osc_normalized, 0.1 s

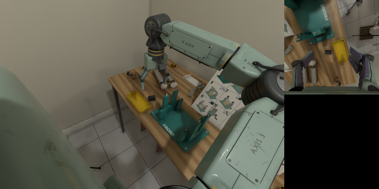R 600 310 990, -1 -1 -100, -82 57 0, 100. Base. Head 41 44. Camera 218 54 1353, 55 47 -69, 65 -76 0

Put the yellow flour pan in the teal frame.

[-0.002, 0.119, -0.086, -0.005, -0.003, 0.082, -0.67, 0.000, 0.000, 0.000, 0.000, 0.000]
